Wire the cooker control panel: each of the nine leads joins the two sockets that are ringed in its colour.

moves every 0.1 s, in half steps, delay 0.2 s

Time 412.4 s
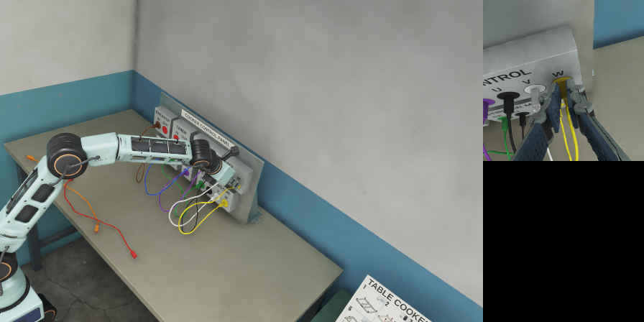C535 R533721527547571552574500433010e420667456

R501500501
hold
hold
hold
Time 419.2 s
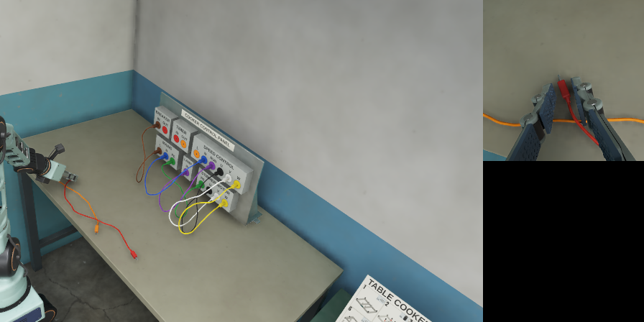C535 R382766553522571567595500469026e375653447

R500500500500500500474
hold
hold
hold
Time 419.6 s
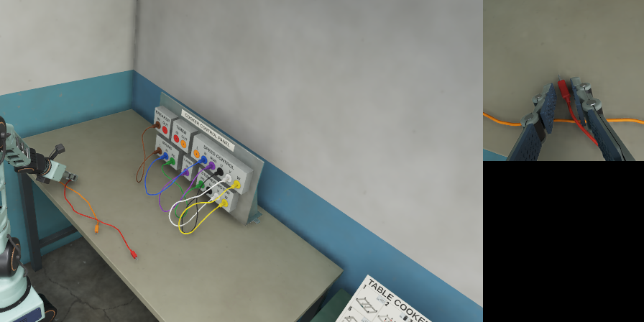C535 R382766553521571568595500470021e375653447

hold
hold
R500498500
R501488501
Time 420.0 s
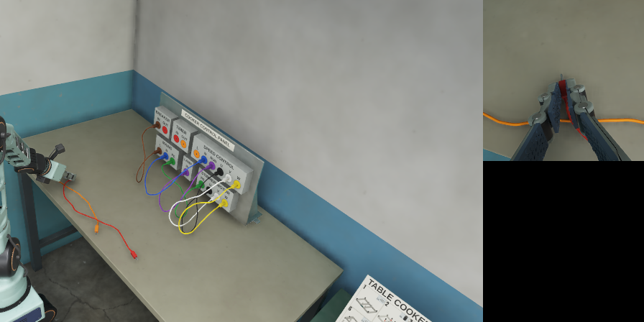C535 R382766553521571568595500470010e375653447

R501476501
R506460503496502502500
R511448503493504502500
R516444504492506503500
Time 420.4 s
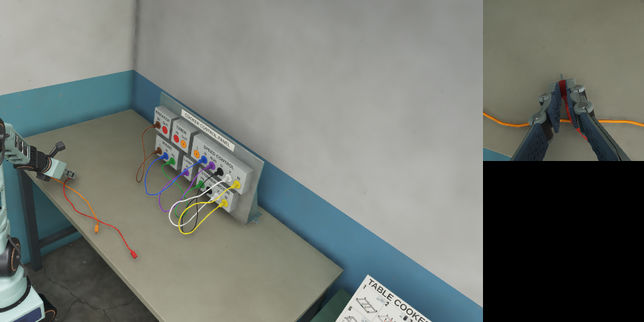C535 R382763553521571567595500470010e375652444

R527446506489508503500
R537446508486510506500
R546448510485512507500
R560442513482516508500
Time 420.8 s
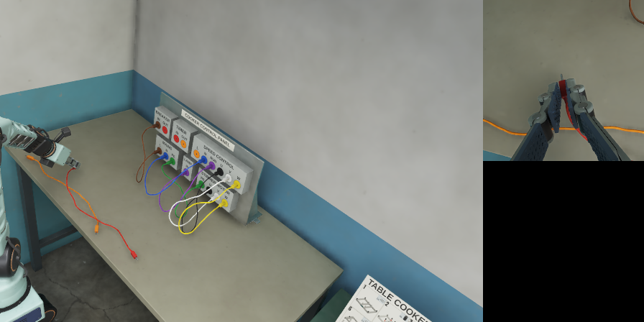C535 R387751555523576561594500465010e377652438

R574440515480518509500
R581440516479520510500
R584442516483520509500
R585444520494520503500
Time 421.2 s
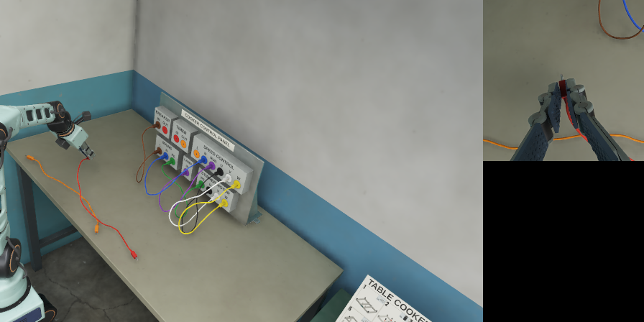C535 R401738557524585546589500453010e377652440

R591446526504520496500
R590456536508520491500
R590464544512520490500
R586472554517516485500e500512544
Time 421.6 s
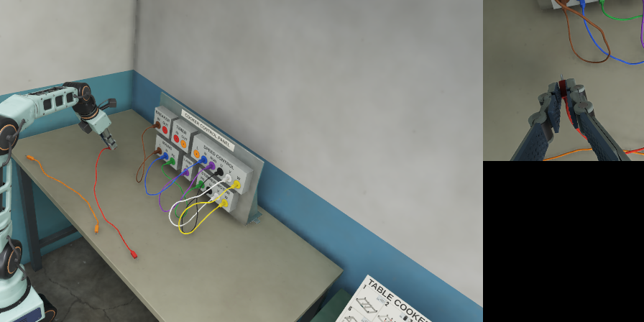C535 R420726563529587539581500441010e379653450

R582480562519510483500
R575492569521504481500
R571500567519502483500
R555502558515500487500
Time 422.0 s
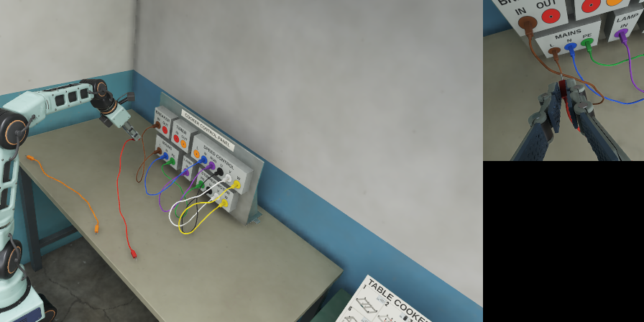C535 R439720575541579545574500433010e380656460

R541502547510500490500
R529502533
R518502522
R510500512
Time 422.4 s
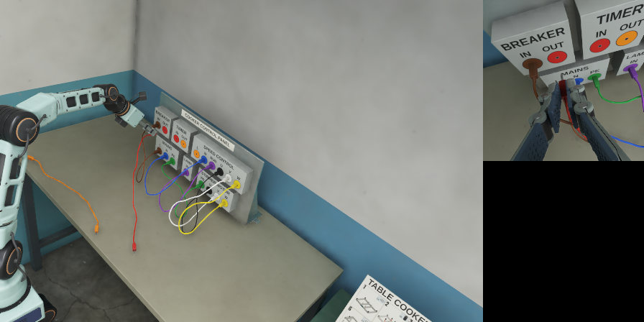C535 R450721587548571551573499432010e382660470

R507500510
hold
R502500504
hold
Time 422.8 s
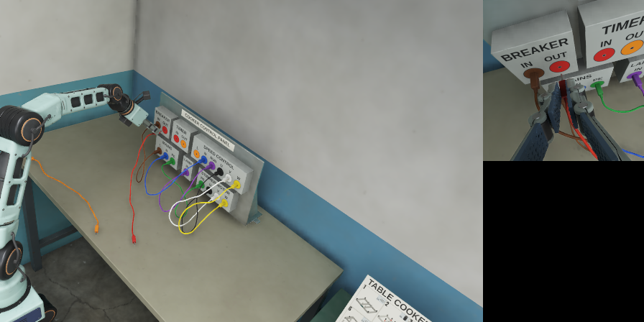C535 R452721590548571552573500432010e384662474

R500500500
hold
hold
R506500503
R510500507
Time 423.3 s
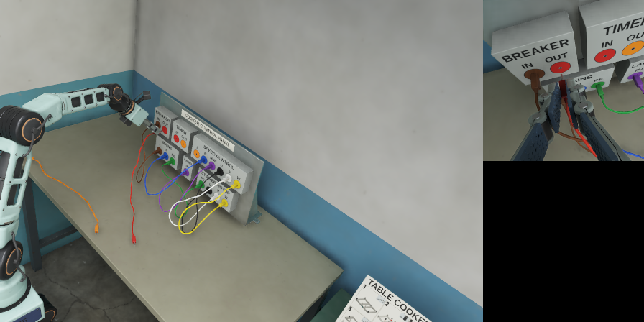C535 R453721590548571552574500432010e384662474

R510502510
R512500511
R512500511
R507502510
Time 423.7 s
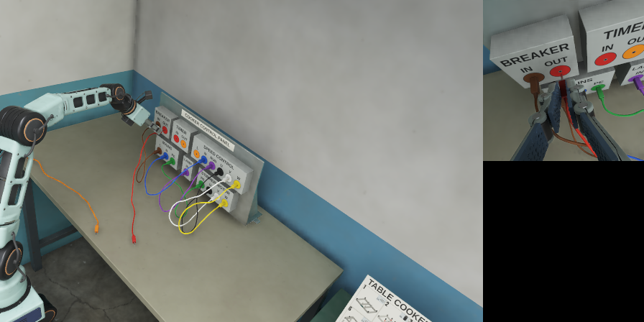C535 R454721591548571552573500432010e385663475

R506500506503500500500
hold
hold
R510500510
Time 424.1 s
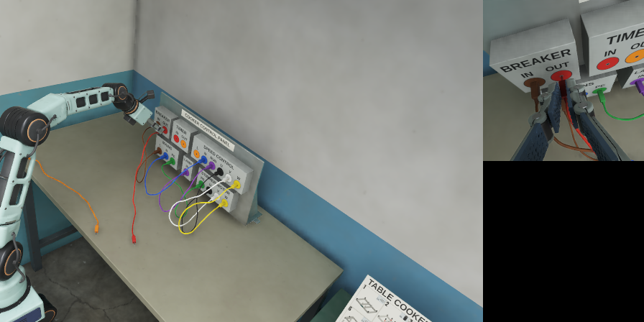C535 R455721593548571552574500432010e386664477

R516500518503500497500
R520502522
R522502523504498496500
R522502521
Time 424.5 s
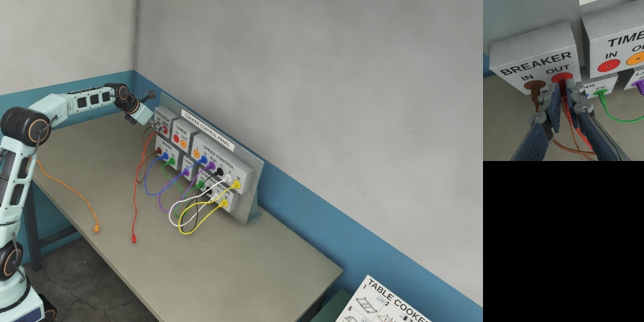C535 R456721594548571552573500432010e386665478

R517502517
hold
hold
R510500510
R503500503501500499516
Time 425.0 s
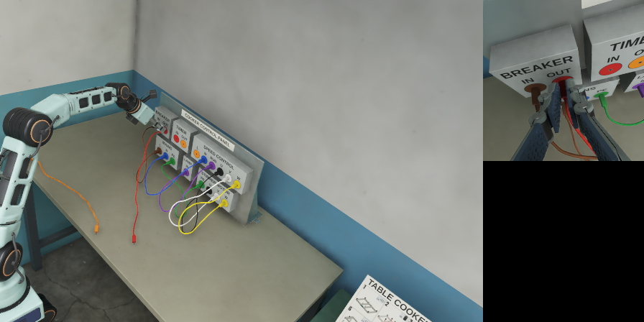C535 R457721595547571552574500433010e387666479

R501500501
hold
hold
hold
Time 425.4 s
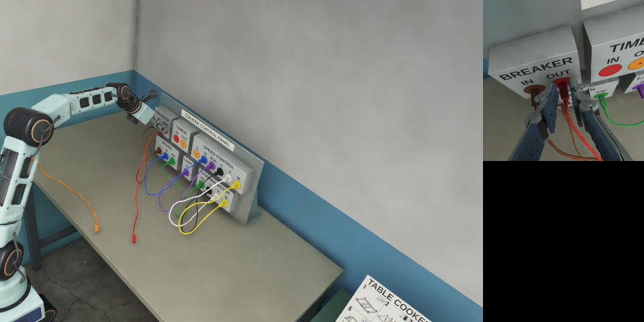C535 R457721595548571552574500433025e387666479

hold
R493490493
R484480482
R466470463497504503500
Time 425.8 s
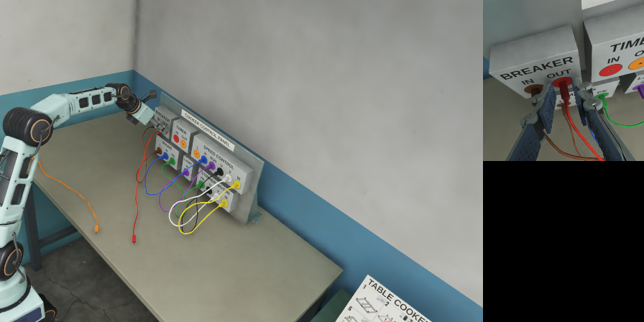C535 R457721595548571552574500433026e387666479

R452468449494508506500
R448480448497520503500
R455496454501532499500
R461508460501538496500
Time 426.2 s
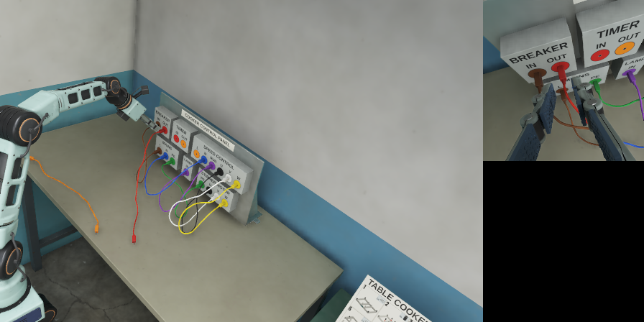C535 R449715586549572549571500429026e383661472

R466510460501540496500
R472512460501538499500
R478514457500538500500
R483514454500540500500
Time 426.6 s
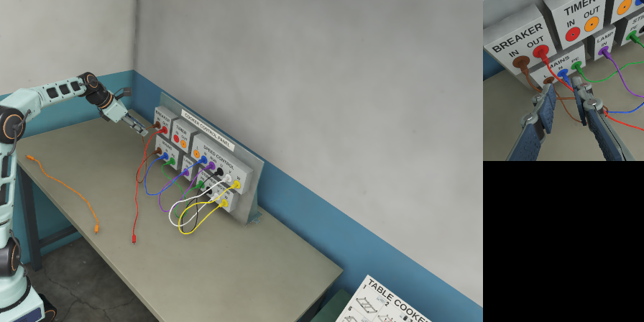C535 R441716577562570535549501413026e374659468

R486518457499540501500
R492518454497540500500
R495518453499538499500
R499518455500538500500
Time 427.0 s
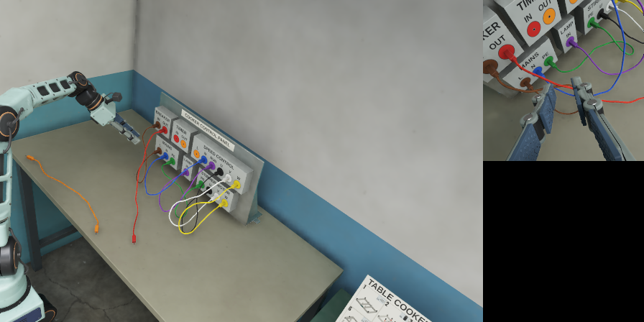C535 R437719567569571516521501402026e369661470

R500520453499538501500
R504518455499538501500
R504518455500538500500
R506520453500538500500
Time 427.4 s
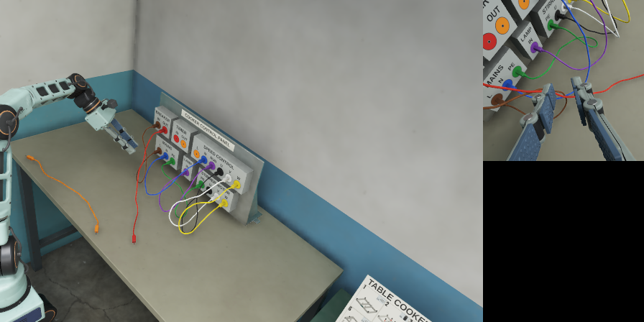C535 R437724556571570495493500400026e367663475

R507520455500538500500e494520530
R509518453500540500500
R507520455499538501500
R509520453499538501500
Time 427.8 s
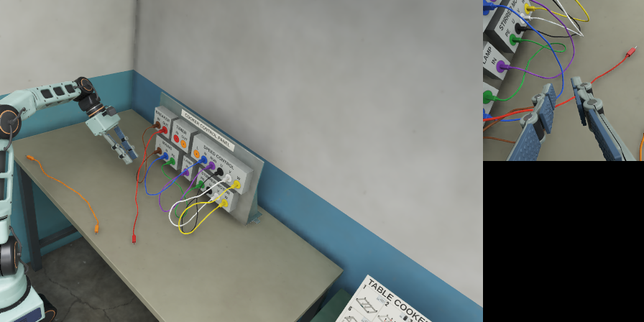C535 R439728546566571475464501407026e366667480

R507518455500538500500
R507518452500540500500
R509518453500538500500
R509520453500538500500
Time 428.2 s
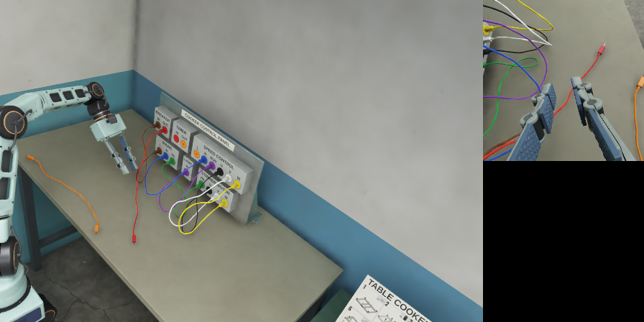C535 R440732536556571457439501421026e367670486

R507520455500538500500
R509518453499538501500
R510518454499538501500
R510518452500538500500
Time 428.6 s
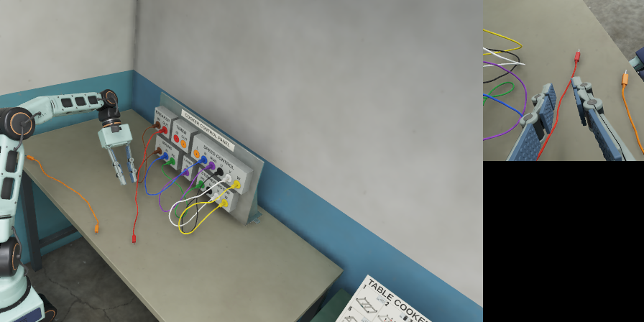C535 R442736526542571443419501441026e370673490

R509518456500536500500
R507516457500532500500
R506516464500526500500
R505510469500518500500
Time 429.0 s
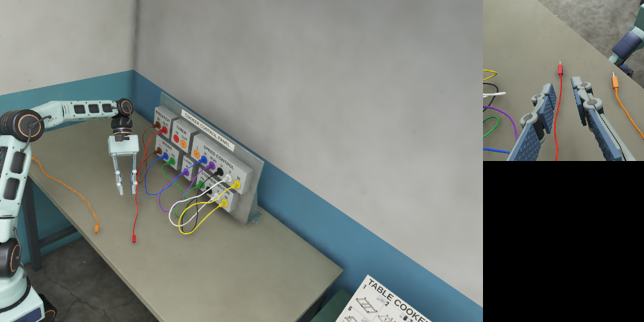C535 R444740516524571433406500466026e375676493

R504510473500512500500
R502508480
R504504487500502500500
R503502494
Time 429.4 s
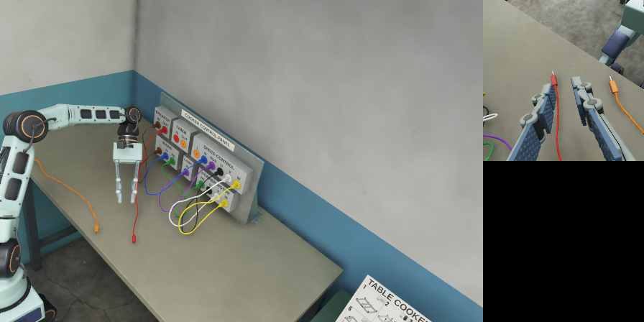C535 R445742509515571431402500478026e378676493

R501502496
hold
hold
hold
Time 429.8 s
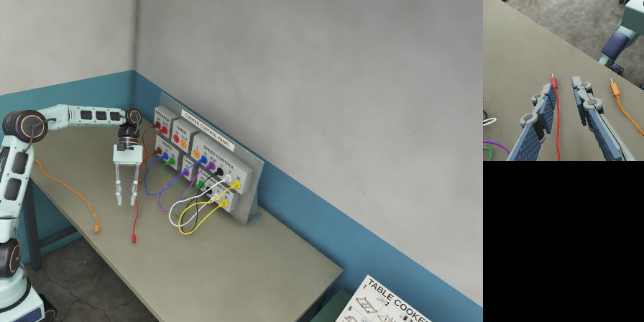C535 R446743508515571431402500479026e378675493

R506508494
R511518486
R522532474500498500500
R530546465
R533560460500498500500
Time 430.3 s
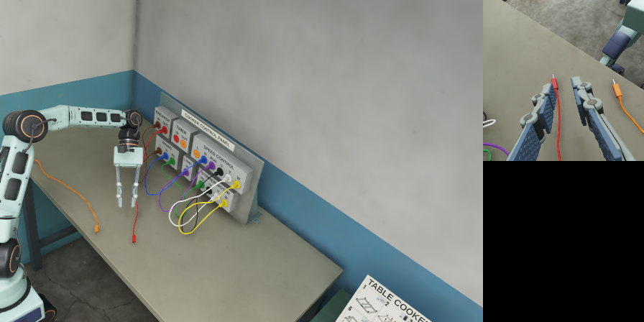C535 R447745506515571431402500479026e378675493

R533564460500496500500
R526556470
R518546478
R508534491
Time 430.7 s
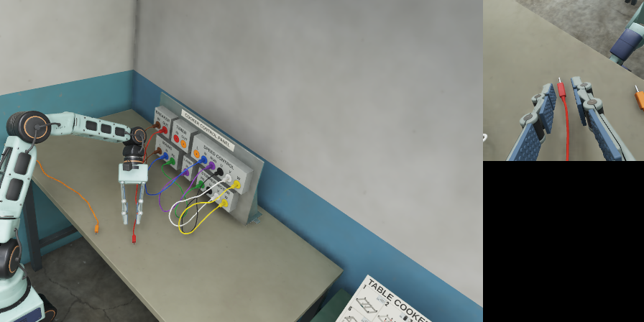C535 R454757498516570431403500477026e380676493

R503522497
R501516499
R500510500
R500506500
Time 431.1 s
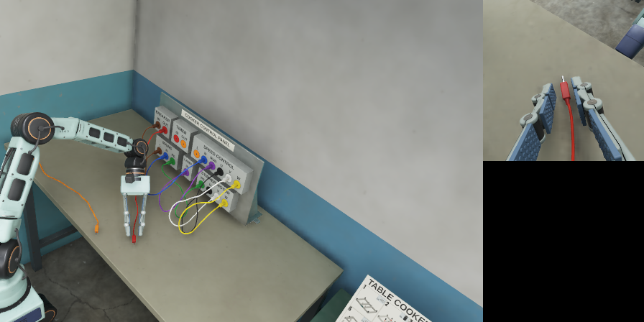C535 R456765495517570431403500476026e382678495

hold
hold
hold
R500500500500500500474
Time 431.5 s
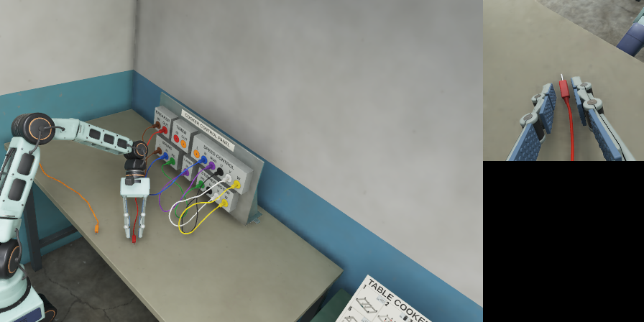C535 R456766495517571431403500476026e382679496

hold
hold
hold
hold
hold
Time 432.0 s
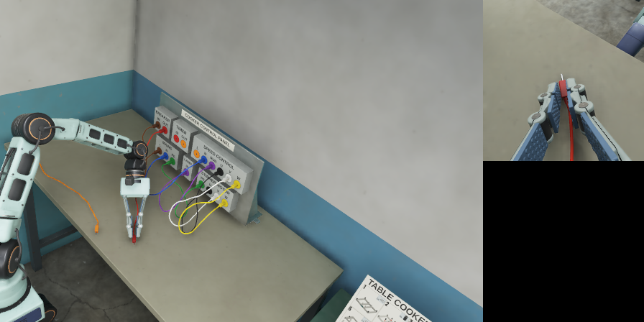C535 R456767495517571431403500476011e382679496

R500492500
R500480500
R500462506500496500500
R499442516500490500500
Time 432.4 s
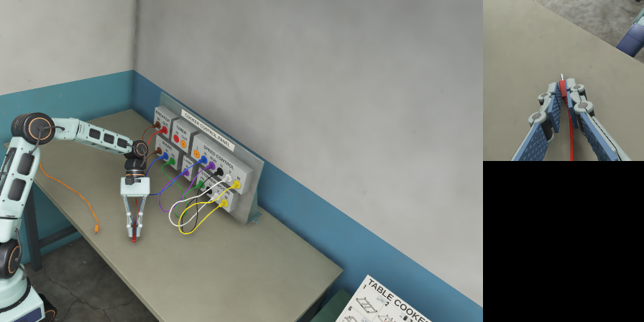C535 R456765495517571431403500476010e382679496

R498436523500480500500
R498446528500470500500
R498462534497466500500
R498468540497462500500
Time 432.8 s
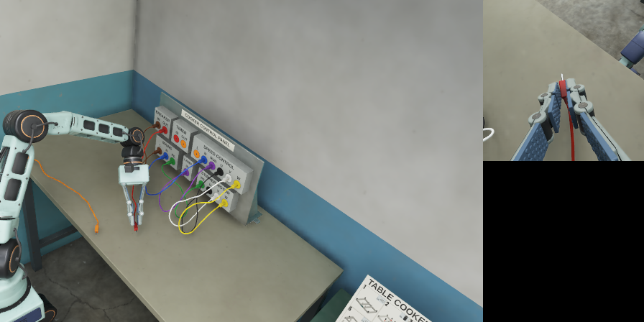C535 R456754499524571434406501466010e379674491

R498472540500462500500
R498474540500462500500
R500476544500464500500
R500480544500464500500
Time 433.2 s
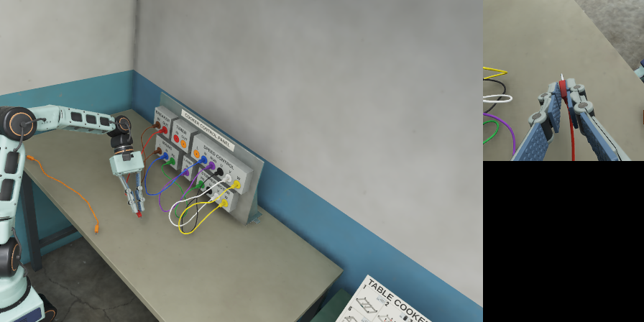C535 R456747507542571443420500440010e374669484

R500478544500462500500
R498480542501462499500
R498482542501464499500
R500480544500464500500
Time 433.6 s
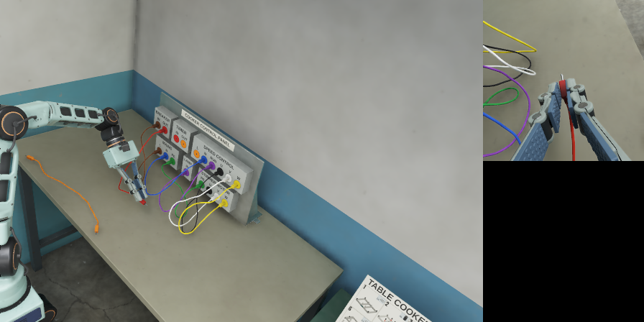C535 R456742517556571457439500421010e371665478

R500480544500464500500
R500480544500462500500
R501480542500462500500
R500480544501462501500
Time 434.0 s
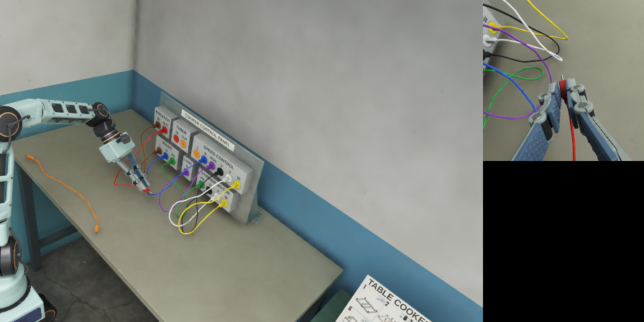C535 R455738526566570474463500407010e370661472

R500480544500462500500
R500480544500464500500
R500482544500464500500
R501480542500462500500
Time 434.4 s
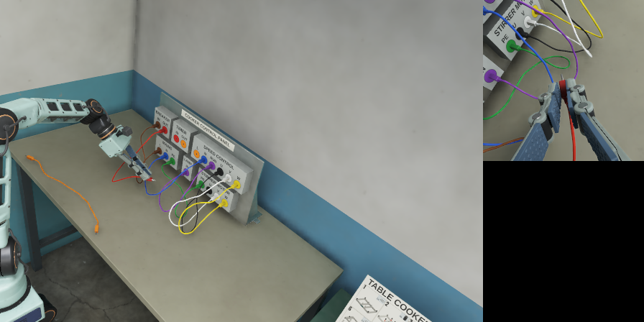C535 R455733536571571494492500400010e372658465

R501480542501462501500
R503480544501464501500
R504482542499464504500
R505482544499464507500
